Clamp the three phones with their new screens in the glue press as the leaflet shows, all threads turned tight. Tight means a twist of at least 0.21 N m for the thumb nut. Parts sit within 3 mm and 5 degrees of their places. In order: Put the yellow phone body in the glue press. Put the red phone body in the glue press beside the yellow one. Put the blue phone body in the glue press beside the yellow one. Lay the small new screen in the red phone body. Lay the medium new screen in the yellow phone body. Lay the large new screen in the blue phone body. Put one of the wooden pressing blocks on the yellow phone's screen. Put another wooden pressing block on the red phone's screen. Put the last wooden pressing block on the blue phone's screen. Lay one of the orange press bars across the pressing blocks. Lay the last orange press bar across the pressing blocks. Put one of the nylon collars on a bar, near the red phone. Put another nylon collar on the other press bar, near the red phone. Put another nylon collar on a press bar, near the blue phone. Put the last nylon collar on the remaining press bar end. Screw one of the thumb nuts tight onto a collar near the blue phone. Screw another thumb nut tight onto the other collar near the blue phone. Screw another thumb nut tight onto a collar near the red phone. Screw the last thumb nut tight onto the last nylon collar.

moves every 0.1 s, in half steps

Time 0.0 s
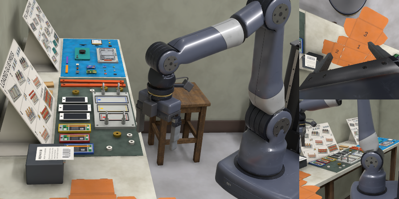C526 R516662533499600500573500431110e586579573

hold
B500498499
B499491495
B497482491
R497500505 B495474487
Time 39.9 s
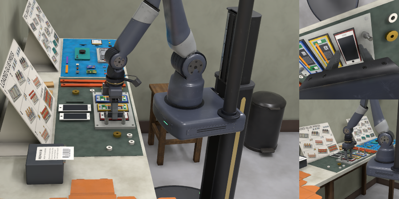C526 R481715665500600501514501401058e519583681

R488440501
R468436499498500500503
R440452497
R416480497
R406512496
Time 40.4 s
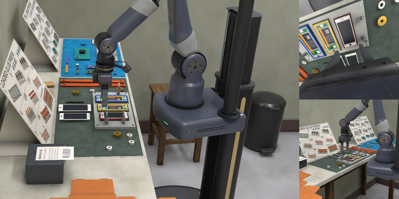C526 R468702664500600500514500401061e522582684

R404534496
R408544496
R418546497
R438544497
R460534499
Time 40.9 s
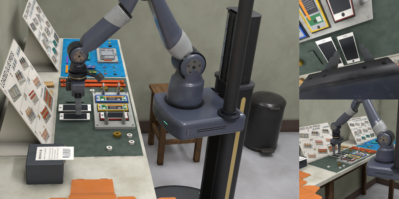C526 R445713663501600500514500401061e500593680

R484514501
hold
hold
hold
hold
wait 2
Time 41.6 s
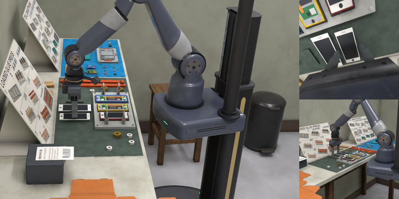C526 R443715663500600500514500401061e498595679

R502498500
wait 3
R502508502
R502516502
R502518502
R500514502
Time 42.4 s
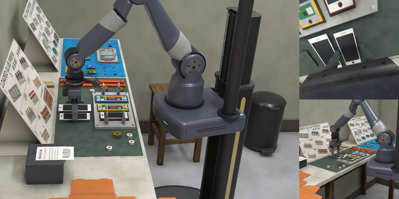C526 R443718663500600500514500401061e497596679

R500508502
hold
R502500500
R502500500500500500482
hold
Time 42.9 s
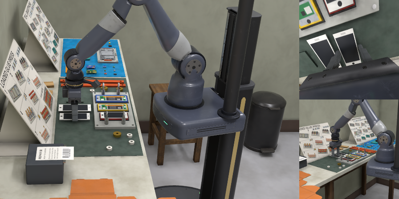C526 R443719663500600500514500401052e496596679

hold
hold
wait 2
R500482502
R504468502
R519468510
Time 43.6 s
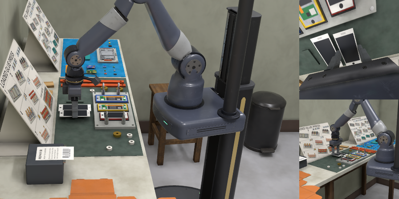C526 R444715663500600500514500401052e498595679

R536478521
R556484533
R573486542
R580490547
R584492547
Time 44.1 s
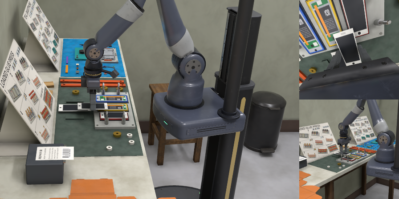C526 R461711673500600500514500401052e510587685

R582496547
R579498545
R561504535
R544510526
R523508514
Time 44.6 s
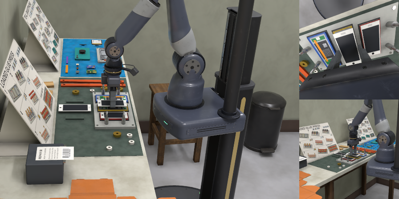C526 R477712682500600500514500401052e521582690

R508502505
hold
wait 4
R498500500
hold
hold
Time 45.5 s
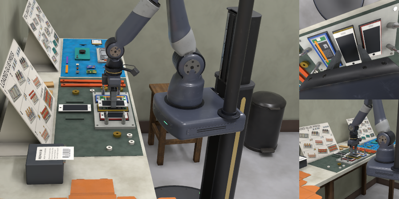C526 R478713683500600500514500401052e520582690

hold
R502508502
R502518504
R500516502
R500510502
R500506500
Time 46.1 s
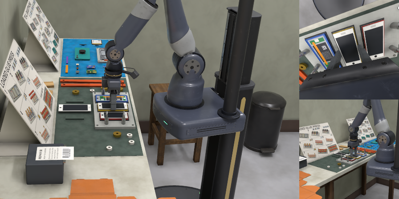C526 R478716683500600500514500401052e517583690

R500504500
hold
hold
R500502500500502500510
R500502500500502500508
hold
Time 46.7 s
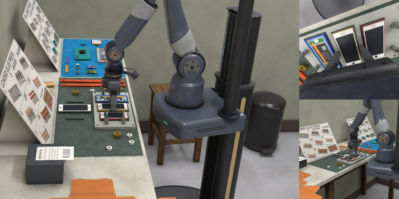C526 R478716683500600500513500401060e516583689

hold
R502492502
R502480502
R486476501
R462480497
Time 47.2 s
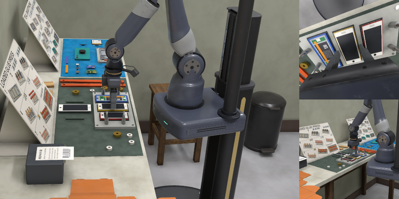C526 R477713683500600500513500401060e519582690

R434488497500498500509
R408496494
R392502495
R390506495
R402510494
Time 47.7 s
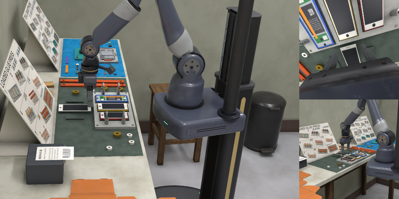C526 R452712682500600500514500401069e505589689

R422516496
R450514498
R478508500
hold
R502498500
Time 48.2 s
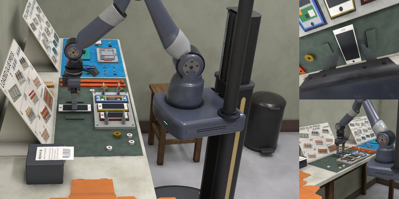C526 R440715681500600500514500401069e497594688

hold
hold
hold
R504498500
hold
hold
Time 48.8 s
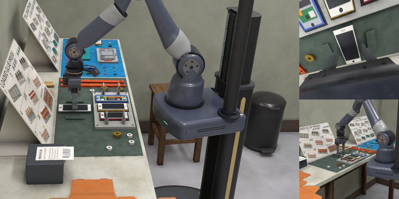C526 R441715681500600500514500401069e497594688

hold
R502508502
R502518502
R500518500
R500512500
R502508500
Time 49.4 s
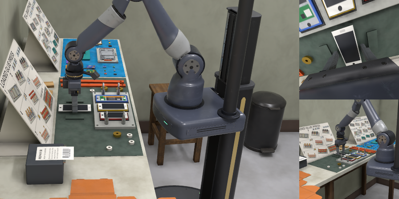C526 R440718681500600500514500401069e495596688

hold
hold
R500500500500500500478
hold
hold
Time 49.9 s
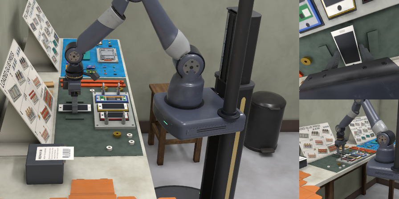C526 R440719681500600500514500401057e494596688

R502498502
hold
hold
hold
R502482500
R504468502
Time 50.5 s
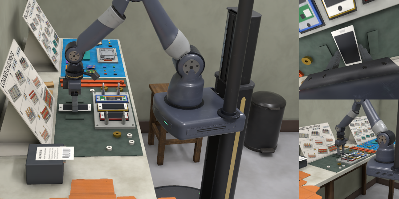C526 R441718681500600500514500401056e495595688

R519466512
R538468523
R561468537
R578470549
R586474553
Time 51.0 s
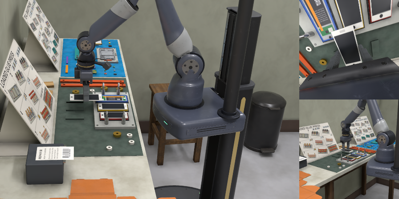C526 R453709689499600500514500401056e508587692

R584480553
R584490551
R582502549
R557522535
R532538521
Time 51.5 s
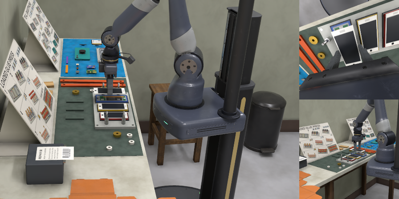C526 R474709701499600500514500401056e522581697

R513528509
R504508502
hold
hold
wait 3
R498500500
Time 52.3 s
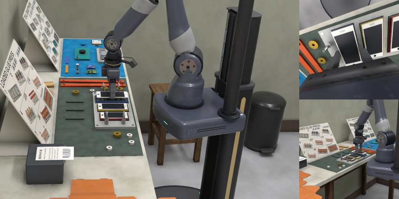C526 R476712702500600500514500401056e519582698

hold
hold
hold
R500510502
R500518504
R502516502
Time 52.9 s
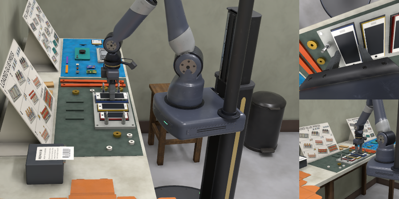C526 R475715703500600500514500401056e517583698

R502510500
R500506500
R500504500
hold
hold
R500504500500500500510
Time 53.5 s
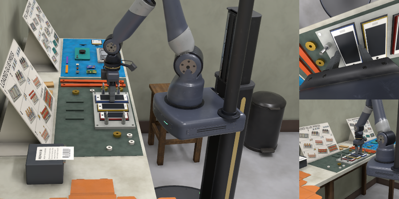C526 R475716703500600500514500401056e515584698

hold
hold
R502502500
R502492502
R500480502
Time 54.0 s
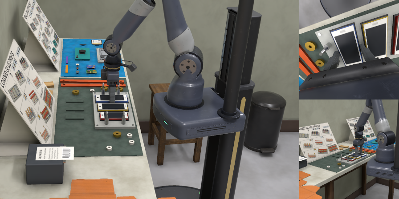C526 R475716703500600500514500401066e516583699

R498464502
R494450502
R486446505500500500488
R477452510
R467462515500498500500
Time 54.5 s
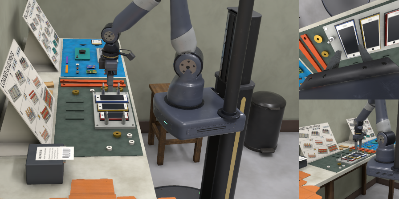C526 R472704704500600500514500401054e525580698

R454472518
R438482523500496500500
R421490530500494500500
R411500535500494500500
R405510536500496500500
